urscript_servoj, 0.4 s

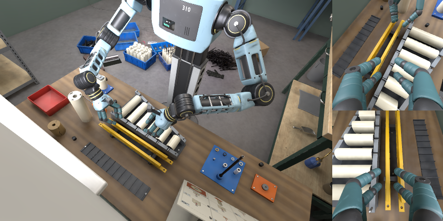R joints 34 25 -42 78 71 -75 26, 504 -69 862, -1 57 -82, 100 1 0, 26, tips 19 -21 131, 19 21 131, -19 21 131, -19 -21 131. L joints 26 48 -44 112 62 -63 70, 464 115 912, 25 -50 -83, -89 -46 0, 27, tips 19 22 131, 19 -22 131, -19 -22 131, -19 21 131. Torso joints 769. Base. Camera 767 350 1555, -53 -29 -80, -56 83 7
servoj([0.5984, 0.4406, -0.7370, 1.3698, 1.2323, -1.3007, 0.4555]) # right
rq_move(195) # right
set_thumb([0.019, -0.021, 0.131]) # right
set_index([0.019, 0.021, 0.131]) # right
set_middle([-0.019, 0.021, 0.131]) # right
set_ring([-0.019, -0.021, 0.131]) # right
servoj([0.4506, 0.8299, -0.7670, 1.9503, 1.0887, -1.0962, 1.2281]) # left
rq_move(193) # left
set_thumb([0.019, 0.022, 0.131]) # left
set_index([0.019, -0.022, 0.131]) # left
set_middle([-0.019, -0.022, 0.131]) # left
set_ring([-0.019, 0.021, 0.131]) # left
set_torso([0.769])
set_base([0.000, 0.000, 0.0000])

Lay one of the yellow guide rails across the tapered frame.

set_thumb([0.019, -0.022, 0.131]) # right
set_ring([-0.019, -0.022, 0.131]) # right
servoj([0.5496, 0.8261, -0.7360, 1.5605, 1.4849, -1.2143, 0.4803]) # left
set_thumb([0.019, 0.021, 0.132]) # left
set_index([0.019, -0.021, 0.131]) # left
set_middle([-0.019, -0.021, 0.131]) # left
